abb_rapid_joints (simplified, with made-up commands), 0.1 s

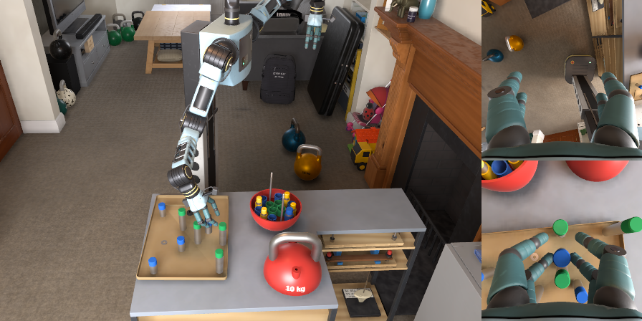R joints -17 17 74 77 50 -87 2, 179 -613 127, 47 11 -88, 22 -97 0, 38, tips 19 -27 131, 19 27 131, -19 19 132, -19 -20 132. L joints 150 66 -125 119 120 -99 138, 367 271 546, 0 0 -100, 0 -100 0, 112, tips 19 66 131, 19 -66 131, -19 -66 131, -19 66 131. Torso joints 811. Base. Camera 601 -1674 1158, -24 80 -56, 95 30 2
T_ROB_R: MoveAbsJ [-17.4,16.9,74.1,76.8,50.3,-87.2,1.6], v10, fine, tool0;
T_ROB_R: g_MoveTo 37.9;
T_ROB_R: Set_thumb [18.6,-26.9,130.9];
T_ROB_R: Set_index [18.6,27.2,131.2];
T_ROB_R: Set_middle [-18.6,19.3,131.8];
T_ROB_R: Set_ring [-18.6,-19.9,131.8];
T_ROB_L: MoveAbsJ [150.3,66.5,-124.5,119.4,119.5,-99.1,138.3], v10, fine, tool0;
T_ROB_L: g_MoveTo 111.7;
T_ROB_L: Set_thumb [18.6,66.1,131.0];
T_ROB_L: Set_index [18.6,-66.1,131.0];
T_ROB_L: Set_middle [-18.6,-66.1,131.0];
T_ROB_L: Set_ring [-18.6,66.1,131.0];
Set_torso [811.4];
Set_base [0.0,0.0,0.0];

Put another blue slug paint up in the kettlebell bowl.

T_ROB_R: MoveAbsJ [-19.2,17.2,76.2,85.8,52.1,-94.3,7.3], v400, fine, tool0;
T_ROB_R: g_MoveTo 37.4;
T_ROB_R: Set_thumb [18.6,-26.2,130.9];
T_ROB_R: Set_index [18.6,26.5,131.2];
T_ROB_R: Set_middle [-18.6,8.3,128.1];
T_ROB_R: Set_ring [-18.6,-8.3,128.1];
T_ROB_L: MoveAbsJ [150.3,66.6,-124.5,119.5,119.5,-99.0,138.2], v10, fine, tool0;
